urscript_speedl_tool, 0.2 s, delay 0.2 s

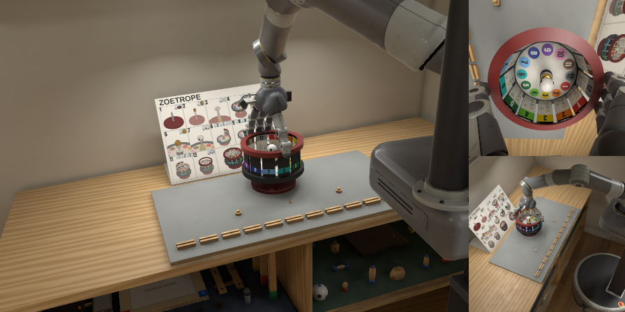R 79 494 1227, -2 100 2, -32 -3 95, 152, tips 0 -108 166, 30 102 171, 0 106 169, -30 103 170. Base. Camera 1414, -3 40 92, 100 7 0

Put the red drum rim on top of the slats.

speedl(in_tool([0.001, 0.001, 0.015, 0.00, 0.00, 0.00]), a=5)
rq_move(0)
set_thumb([0.000, -0.020, -0.013])
set_index([0.000, 0.008, -0.007])
set_middle([0.000, 0.024, -0.011])
set_ring([0.000, 0.005, -0.006])
set_base([0.000, 0.000, 0.00])
